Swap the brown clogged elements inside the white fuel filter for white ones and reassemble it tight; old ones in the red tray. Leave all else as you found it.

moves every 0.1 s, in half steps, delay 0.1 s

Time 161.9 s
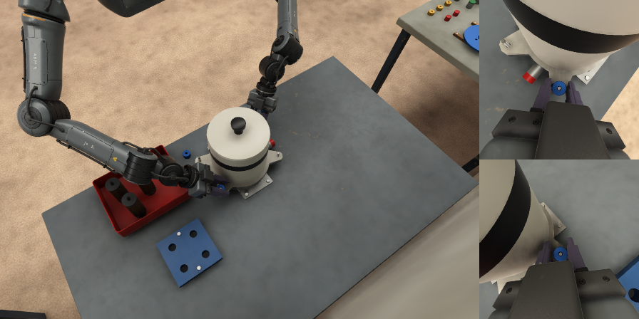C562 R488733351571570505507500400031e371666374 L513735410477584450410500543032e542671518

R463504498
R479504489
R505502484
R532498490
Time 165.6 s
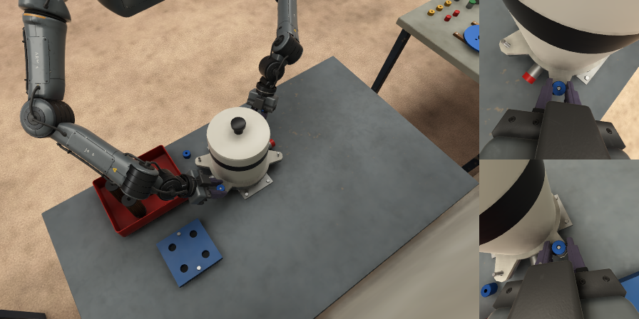C562 R484734350566571524534500406031e377662370 L513734410477584450410500543027e542671518

hold
hold
R501500498500508500500 L500500500500508500500
R501500498500522500500 L500500500500522500500
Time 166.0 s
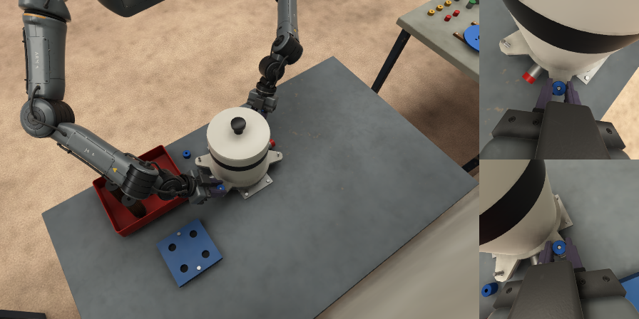C562 R484734351566571524534500406026e377662370 L513734410477583450410500543026e542671518

R499500497500532500500e462512516 L499500502502534501500
R499500497500536500500 L499500502502536501500
R499500497500536500500 L500500500500538500500
R498500496500536500500 L500500500498538499500
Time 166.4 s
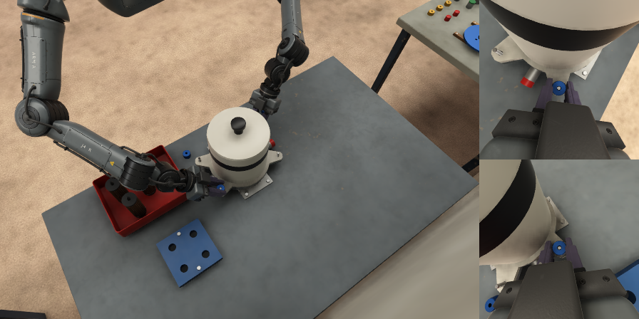C562 R485734350570571511515500401026e371664373 L512734410467584456420499559027e544669513

R499500497502536501500 L500500500498538499500
R499500497502538501500 L500500500500538500500
R499500497501530498500 L500500500500528500500
R501500498501516498500 L500500500500514500500
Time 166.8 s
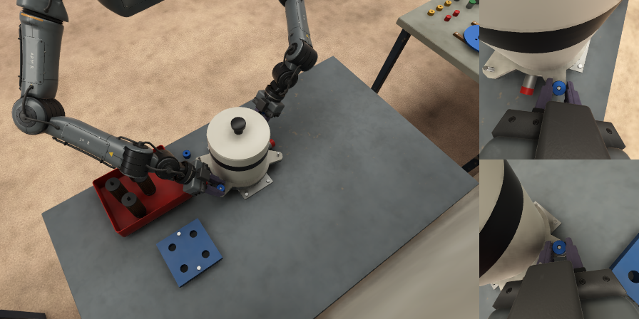C562 R484734350570571493489500401027e366668377 L512734410456583466439500579027e546666506

hold
hold
R501500498500502500518 L501500498501502498519
hold
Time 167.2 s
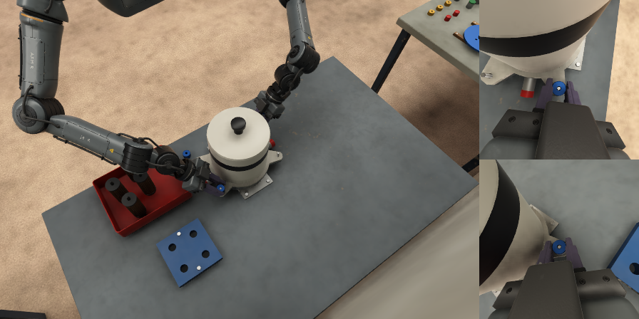C562 R484734350570571488483500401026e365669379 L512734410454583469443500582027e546666504

L501500498500500500500
R502500501
hold
hold
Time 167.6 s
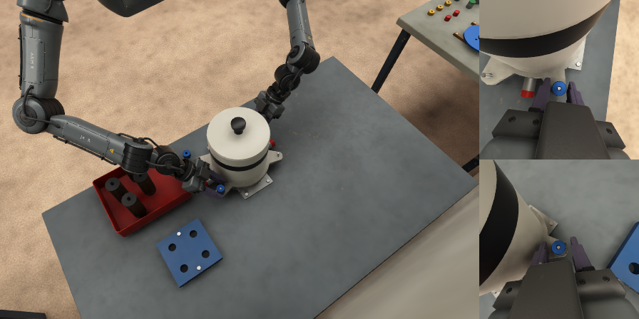C562 R484734350569571488482500402044e365669379 L512735410454583469443500582042e546666504

R499496502 L500496500
R494478501 L503484502
R487458499 L507470504
R479446489501494503500 L506462506
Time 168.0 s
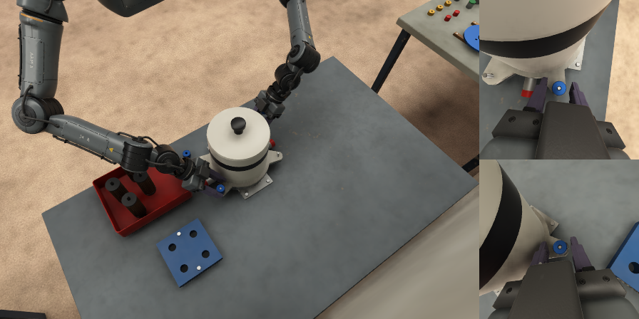C562 R484732350569571488482500402044e364668378 L512733410454583469443500583046e547665504

R472448480502488508500 L505462510499500502500
R464456489501480513500 L507482526496496507500
R458466511501472517500 L509506546493490512500
R448482545500468519500 L508526559490486512500
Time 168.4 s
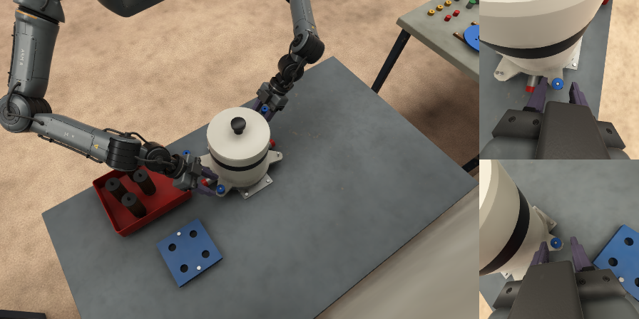C562 R478721347566574494491500400044e360661374 L514726413453582467442500582046e549663509

R439496570501468517500 L511530561489484514500
R438508584500472514500 L517530560488482516500
R440518588499476513500 L521526556486482515500
R443528590498480511500e463486510 L526520556487482513500
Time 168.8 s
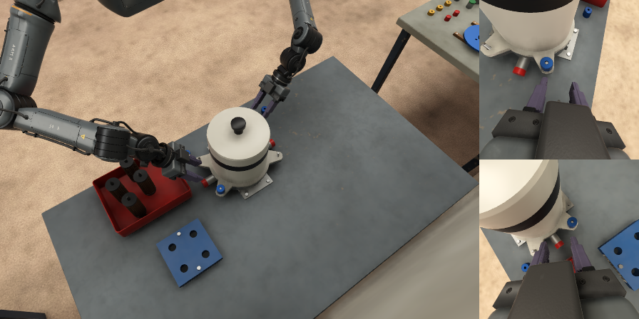C562 R466719361556582508513500401044e354655372 L517732426449574455433499574046e547664529

R445538588499482509500 L530512557488480511500
R449544581499486509500 L531504552489480510500
R453548574498488506500 L529500547491482506500
R465546559500492504500 L524500534493486503500
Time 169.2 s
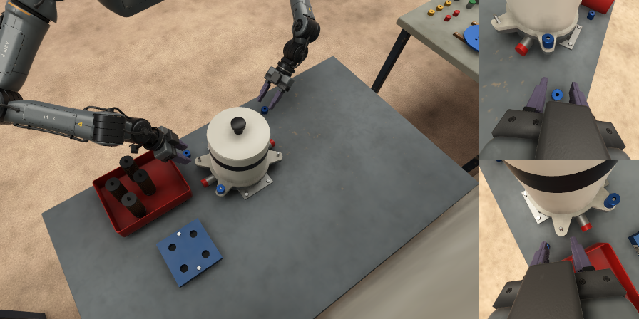C562 R453726380548587513527500404044e347654375 L523735438451565442423499564046e545659546

R478538538501496503500 L513504520496490502500e500480526
R492522516 L505504508
R498508503 L502502501
hold
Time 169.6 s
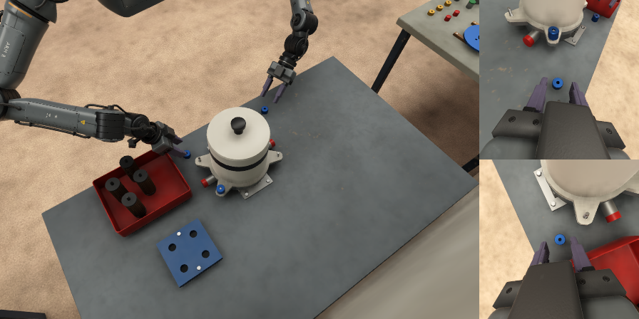C562 R448734389546587515530501405044e344655378 L526735443454562436418500558046e545655552

hold
hold
hold
R507520500 L494518491
R512540503498498499500 L489534484
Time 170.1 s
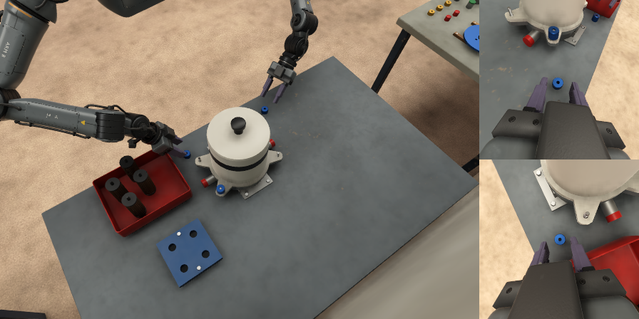C562 R448735389546587515530501405044e344655378 L526735443454562436418500558046e545655552

R515546507 L487538483
R511542505 L489534484498498499500
R511532502 L491528487
R506522502 L493520493
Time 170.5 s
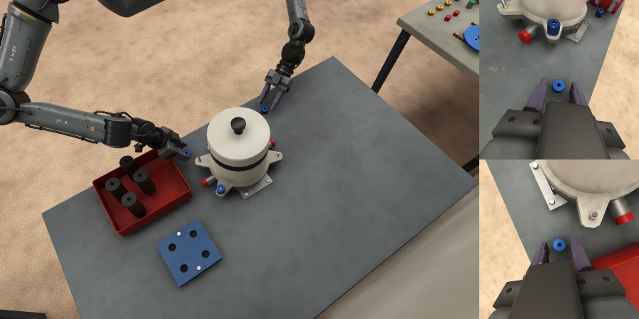C562 R451744390546587515531500405044e347661380 L524743440455561435418500557046e542661548

L498510496
R502502501
hold
hold
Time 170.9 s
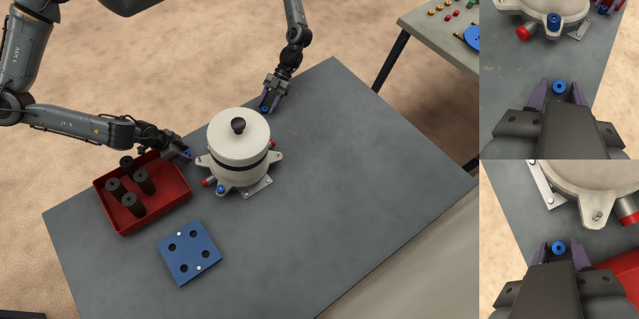C562 R452746390546587515531500405044e348663381 L523746439455561435418500557046e541663547

R500500500499500502460 L500500500500500500460
R500500500499500502460 L500500500500500500460
R500500500500500500460 L500500500500500500460
hold
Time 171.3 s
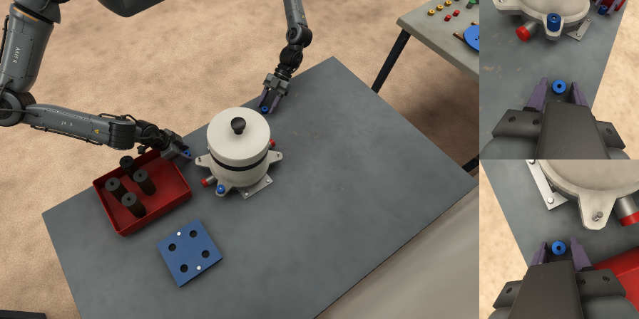C562 R452747390546588515531500405044e348663381 L523746439455561435418500557046e541663547

hold
R500500500500500500468 L500500500500500500469
hold
hold
R500498500 L500496500
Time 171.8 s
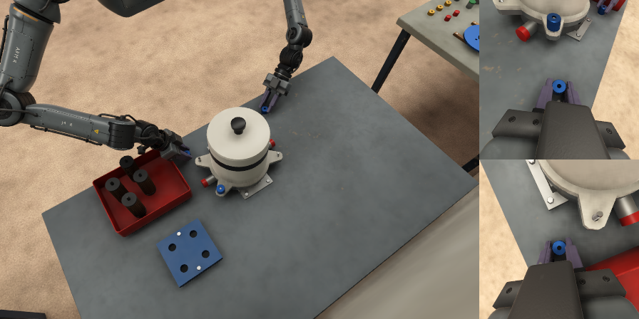C562 R452747390546588515531500405026e348663381 L523746439455561435418500557027e541663547

R500486500 L499476497
R500474500 L502456489500498500500
R501468498 L507452462500494500500
R501464498 L511456434500488500500
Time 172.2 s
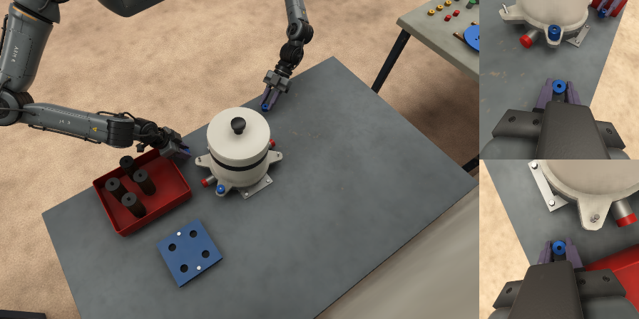C562 R452743390546588515531500405026e348662380 L523739437456562435417500556027e542662548

R504460490 L513462411500482500500
R507456485500502500500 L517468402500478500500
R514460474500504500500 L520474401500476500500
R522466464500504500500 L520478401500474500500
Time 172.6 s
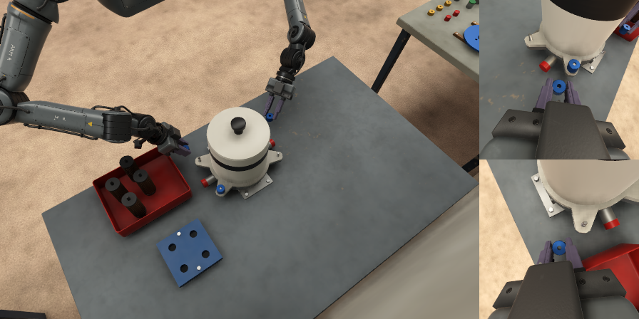C562 R453734388546588514530499405026e347659378 L527732417465562429410500544027e542666540

R533472462500504500500 L520480401500472500500
R537478467500504500500 L518480400500472500500
R538484477 L516482404500472500500
R536488485500502500500 L512486410500474500500
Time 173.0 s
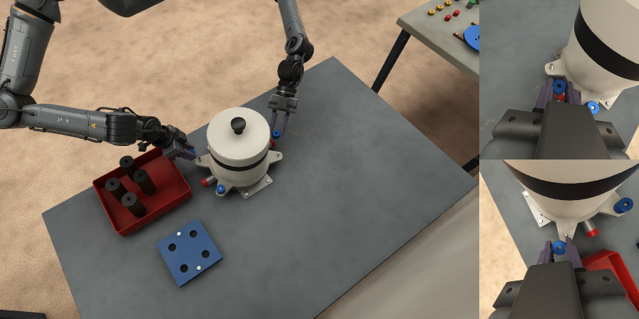C562 R460728380546588513527500404026e353659375 L531727395480562424403500525027e539674525

R527496491 L506498430500480500500
R519506496 L502510452498488499500
L501510477498494499500
R503502502
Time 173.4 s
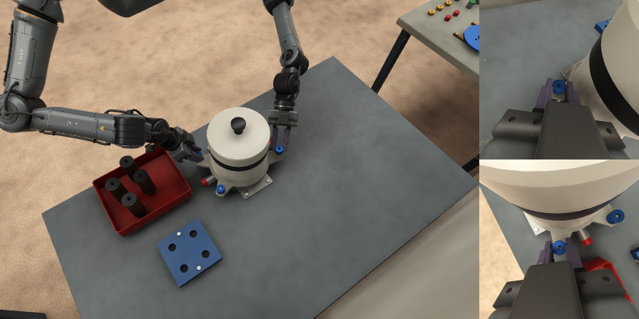C562 R466728378547588513527500404026e359661374 L532728381490561421401500512027e535678512

hold
hold
R498508499501500498500 L499506502
R497516501 L499514502502500501500
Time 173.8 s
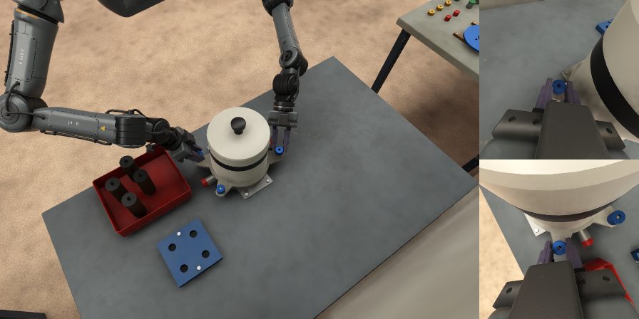C562 R466728379547588512527499404026e360661374 L532728381491561421401500512027e534679512

R497518501 L497518501
R500516500 L500516500
R500518500 L499520502
R498518499500504500500 L498522499500502500500
